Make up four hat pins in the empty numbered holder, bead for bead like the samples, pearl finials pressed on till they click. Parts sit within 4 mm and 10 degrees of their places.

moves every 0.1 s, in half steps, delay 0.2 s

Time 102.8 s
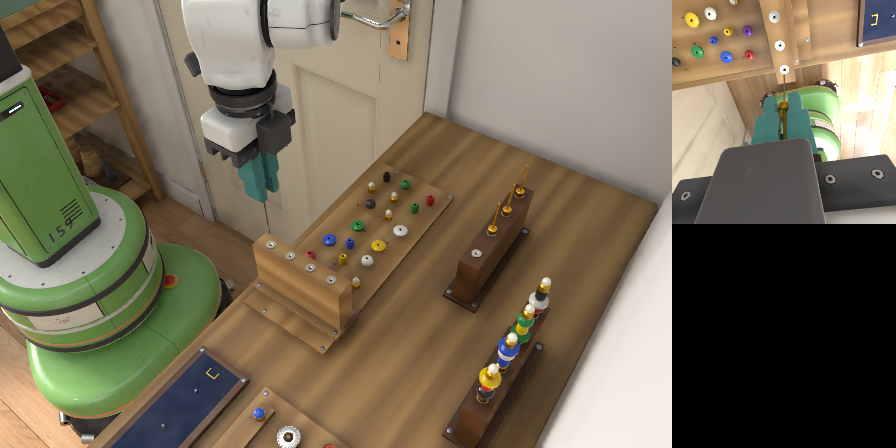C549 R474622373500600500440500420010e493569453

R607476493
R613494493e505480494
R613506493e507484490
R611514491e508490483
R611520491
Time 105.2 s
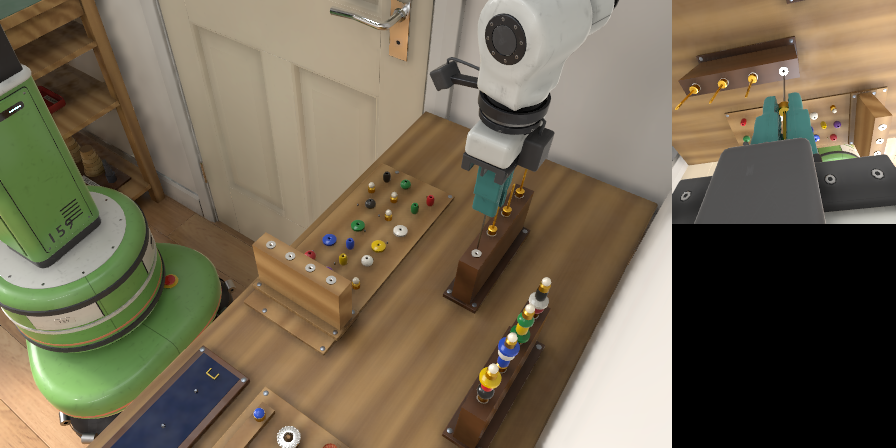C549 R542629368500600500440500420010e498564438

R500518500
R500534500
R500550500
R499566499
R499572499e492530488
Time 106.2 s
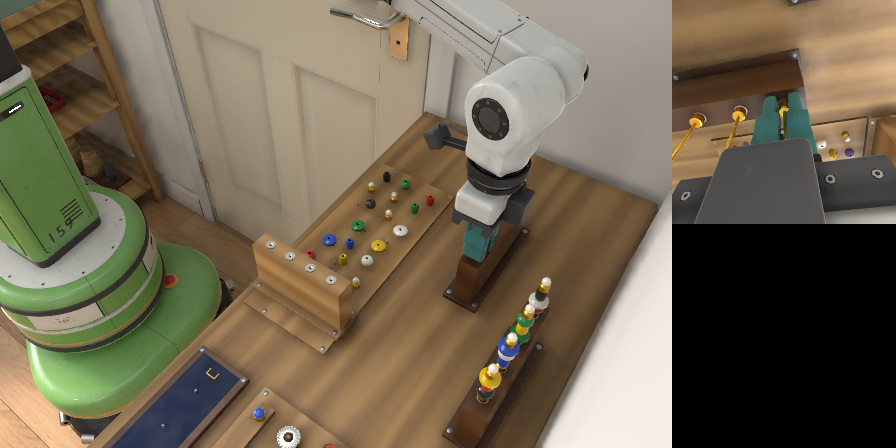C549 R542650368500600500440500420010e496575434

hold
R500500500500500500516
hold
hold
hold
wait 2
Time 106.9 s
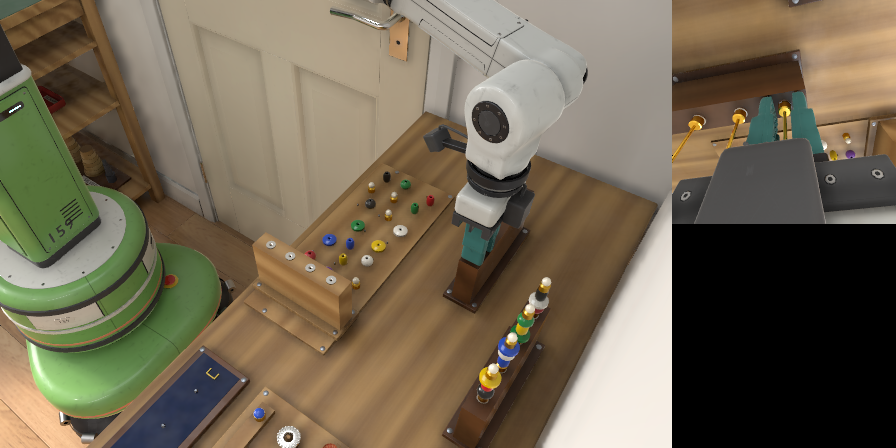C549 R543651368500600500440500420022e495575434

R496486502
R493464502
R478454507500494500500
R455464513500484500500
R439480519500472500500e492500547
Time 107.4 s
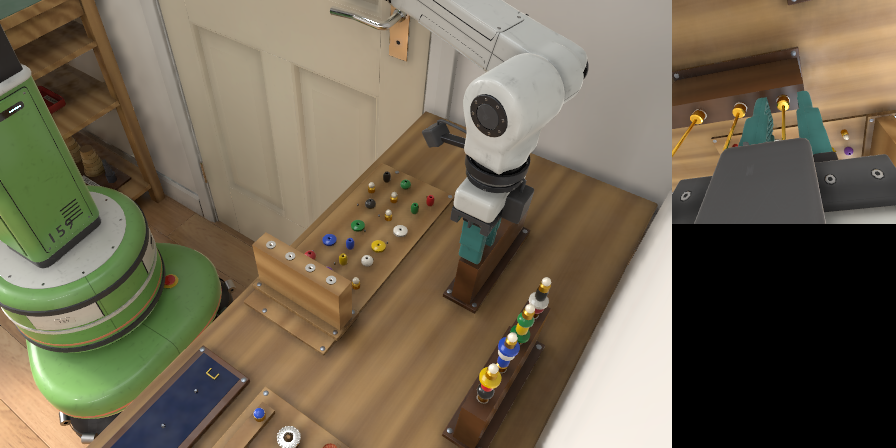C549 R542647368500600500440500420026e496574436

R434492518500464500500e488506546
R433498520501460501500e483512545
R433504520500460503500e482516540
R434508518499460501500
R434510518500460500500
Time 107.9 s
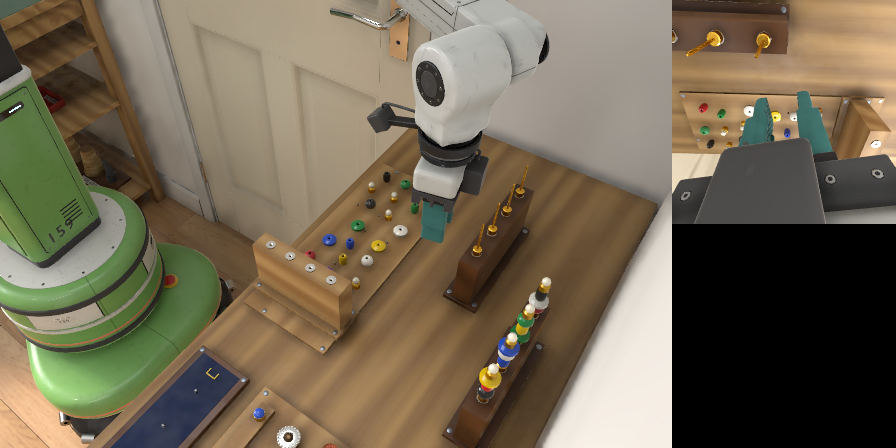C549 R525642373500600500466500406026e492575450

R434514518501460501500
R436516517501462501500
R436518517500462500500
R437520518500460500500
R439526519500460500500e468532525
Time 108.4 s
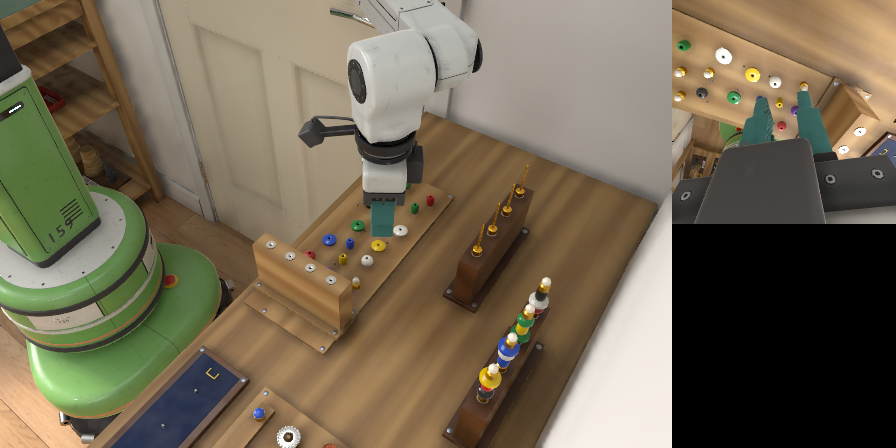C549 R508646378500600500501500400026e485583458

R440530518499460501500e468532522
R443532515499460501500
R445538515501460501500
R452540513501464501500
R464540510500472500500
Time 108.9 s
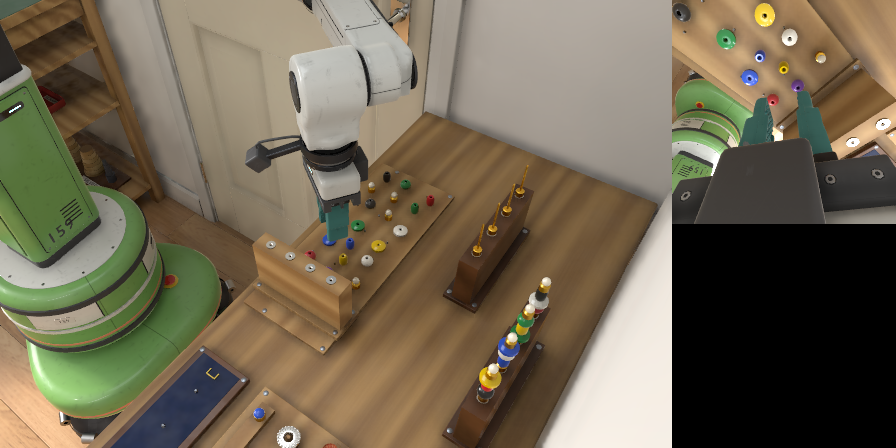C549 R492654383500600500538499407026e476593464

R478530507500482500500
R489514503500492500500
hold
R500500500
hold
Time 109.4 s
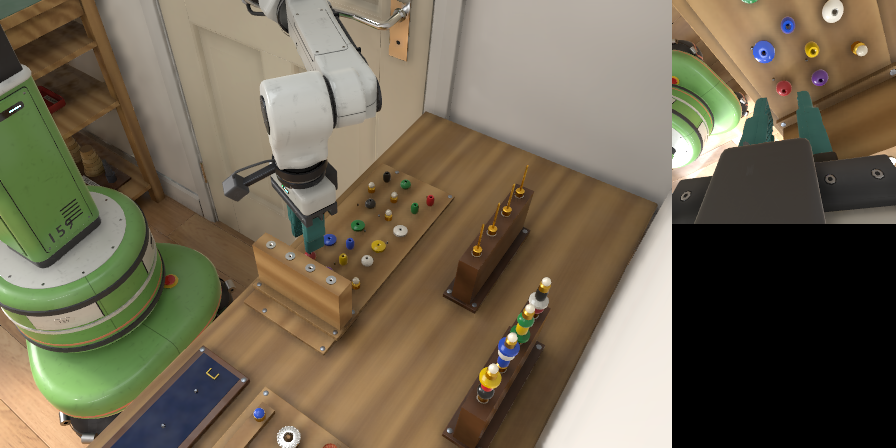C549 R485661384500600500554500416026e470598466

R500508500
R500524500
R500536500
R500538500
R500532500
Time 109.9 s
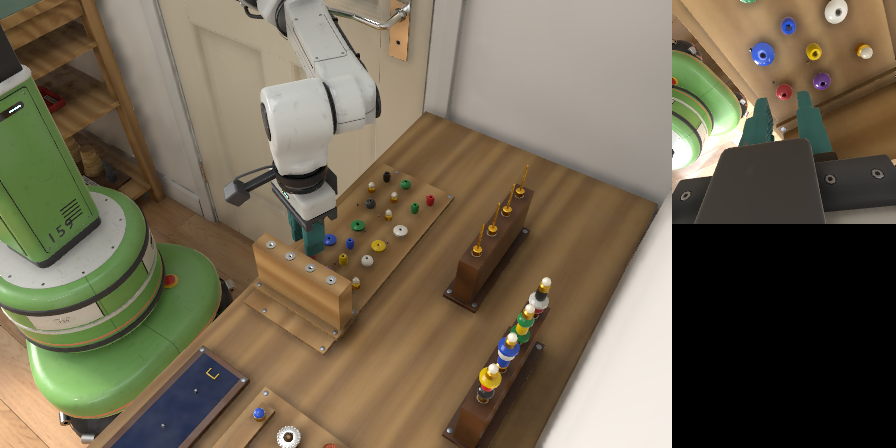C549 R485665384500600500554500416026e469599466

R500524500
R500512500e501500499
R500504500e504496498
hold
hold
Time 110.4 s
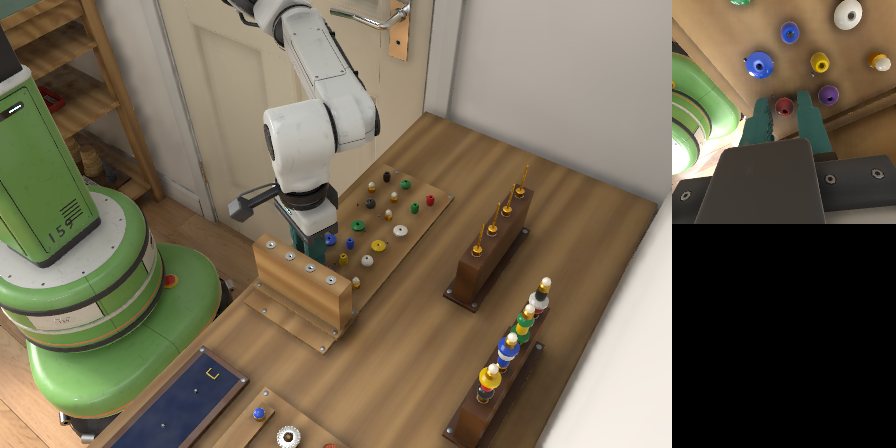C549 R485671384500600500554500416026e468602465

hold
R500498500500498500474
hold
R500500500500500500500
hold
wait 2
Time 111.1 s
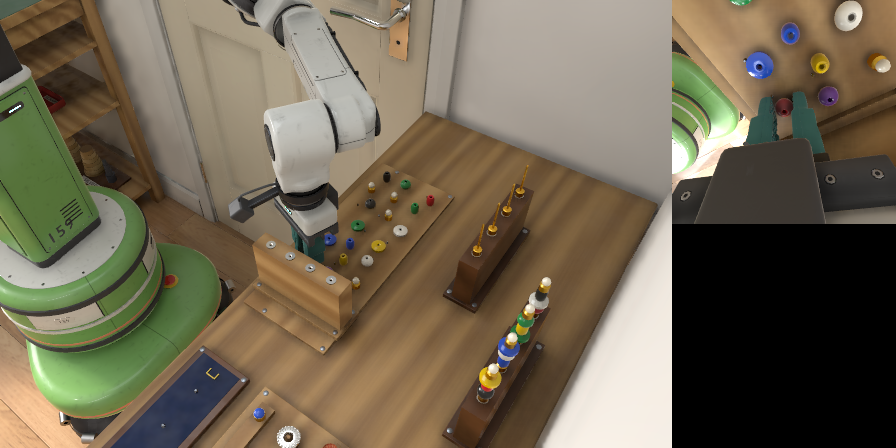C549 R485671384500600500554500416017e468601465

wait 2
R499478501
R500452500500502500500
R510430501500508500500
R523420502500518500500
R540420507500528500500e541444505
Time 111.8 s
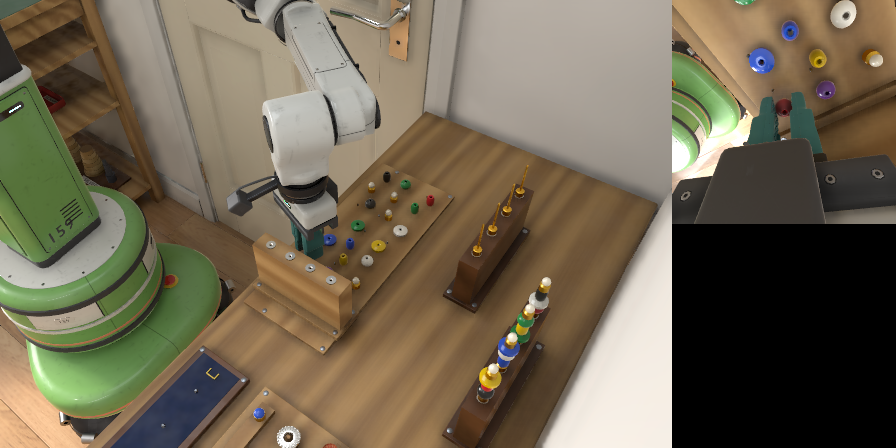C549 R485666385500600500554500416016e469600466

R553428508501534501500e544438502
R564436507500536500500e538440500
R570444507500536500500
R574450511500536500500
R577456511500536500500
